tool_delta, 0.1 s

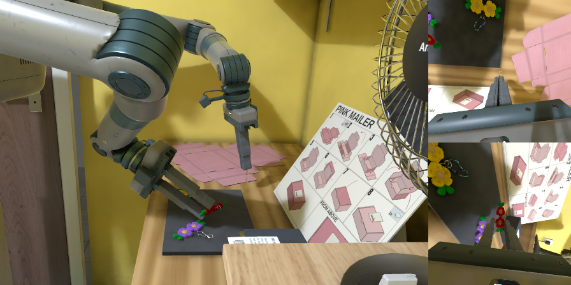R -4 355 667, 83 49 -27, 42 -87 -28, 26. L 102 330 878, 20 98 6, -29 0 96, 2. Base. Camera 416, 1 30 96, 100 -5 0

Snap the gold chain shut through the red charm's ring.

R500500500500500500499 L485502464500500500498 B500500500
